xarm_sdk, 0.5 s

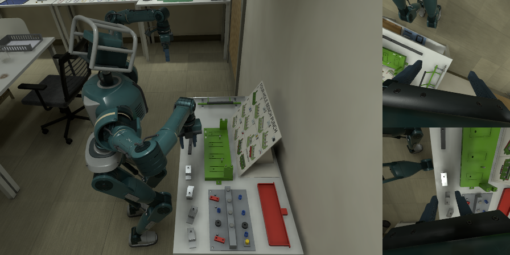R 319 -232 204, 0 0 -100, 100 -2 0, 41. L 304 321 356, 0 0 -100, 0 100 0, 110. Base. Camera 217 -1004 1007, 11 73 -67, 98 -19 -4
right.set_servo_cartesian([318.7, -231.6, 203.6, -180.0, 0.1, 88.8])
right.set_gripper_position(320)
left.set_servo_cartesian([304.0, 320.8, 356.1, 180.0, 0.0, -180.0])
left.set_gripper_position(850)
base.move(0.0, 0.0, 0.0)

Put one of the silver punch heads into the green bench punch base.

right.set_servo_cartesian([310.7, -223.4, 92.8, -180.0, 0.1, 80.3])
left.set_servo_cartesian([304.3, 320.8, 355.9, 180.0, 0.0, -180.0])
base.move(-0.1, -0.2, 0.0)
